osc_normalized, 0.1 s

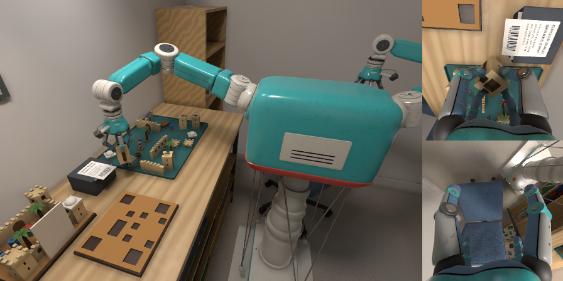R 344 -239 261, 0 0 -100, 0 100 0, 126, tips 0 -73 123, 72 0 123, 0 72 123, -72 0 123. L -187 654 155, -1 1 -100, -73 69 1, 28, tips 0 23 123, 18 0 121, 0 -18 123, -23 0 123. Base. Camera -759 158 632, 81 22 -54, 27 -96 1

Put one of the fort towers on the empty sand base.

[0.000, 0.000, 0.000, 0.000, 0.000, 0.000, -1.00, 0.000, 0.000, 0.000, 0.000, 0.000, 0.000, 0.000, 0.000, 0.000, 0.000, 0.000, 0.000, -0.102, -0.069, -0.019, 0.002, 0.005, -0.194, 0.80, 0.000, 0.000, 0.000, 0.000, 0.000, 0.000, 0.000, -0.006, 0.000, 0.000, 0.000, 0.000, 0.000, 0.000, 0.000]
